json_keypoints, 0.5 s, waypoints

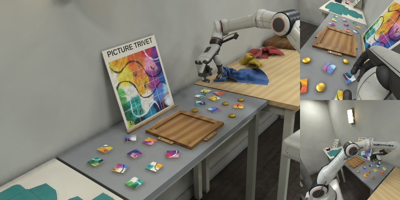R 664 49 928, -25 3 -97, 10 99 1, 29, tips 23 31 155, 23 101 157, 9 62 106, -14 57 94, -31 55 85. Base. Camera -401 1234 1528, 74 -54 -40, -61 -79 -8
{"arm": {"points": [694.5, 45.1, 1044.2, 661.5, 24.5, 928.0, 666.4, 73.2, 928.3], "thumb": [22.7, 31.3, 155.4], "index": [23.3, 101.3, 156.9], "middle": [8.7, 61.7, 105.5], "ring": [-13.9, 57.2, 93.5], "little": [-30.6, 55.4, 84.7]}, "base": [0.0, 0.0, 0.000]}

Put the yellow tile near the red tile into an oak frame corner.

{"arm": {"points": [695.0, 43.0, 953.6, 662.1, 22.4, 837.5, 667.0, 71.0, 837.7], "thumb": [23.5, 31.6, 155.5], "index": [23.4, 101.3, 156.8], "middle": [8.7, 61.8, 105.6], "ring": [-14.0, 57.4, 92.8], "little": [-30.3, 55.6, 84.7]}}
